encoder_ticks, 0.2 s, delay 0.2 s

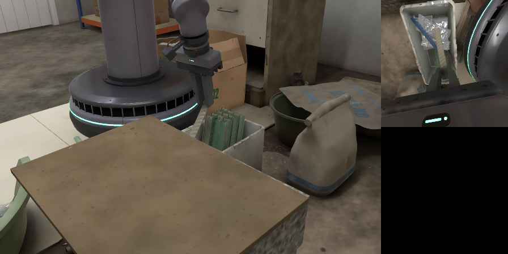R joints 7 117 71 108 14 -41, 302 20 268, -4 20 -98, -99 -14 1, 19. Torso joints 27. Camera 935 -593 653, -66 58 -47, 67 74 -4
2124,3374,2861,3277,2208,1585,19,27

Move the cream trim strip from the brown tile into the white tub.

2123,3380,2850,3268,2208,1597,59,27
